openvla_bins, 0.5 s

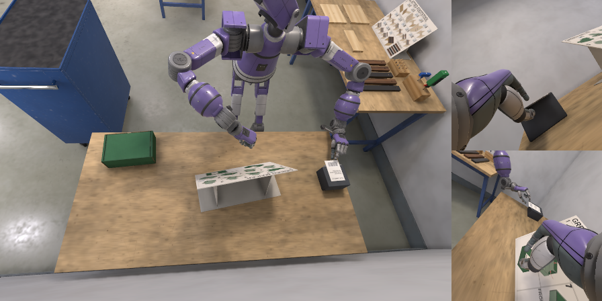R 99 -33 995, -2 45 89, 98 18 -6, 8, tips 15 30 124, 15 63 125, 6 43 74, -10 40 66. L 586 36 1107, -25 97 5, 6 -4 100, 12, tips 15 -27 124, 15 -65 125, 7 -43 74, -10 -40 66. Base. Camera 1039, 8 -44 -89

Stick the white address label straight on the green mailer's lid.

128 128 128 128 128 128 22 128 128 128 128 128 128 128 128 128 128 128 128 125 141 121 128 128 128 31 127 130 129 127 125 129 128 128 129 128 128 128 128 128 128
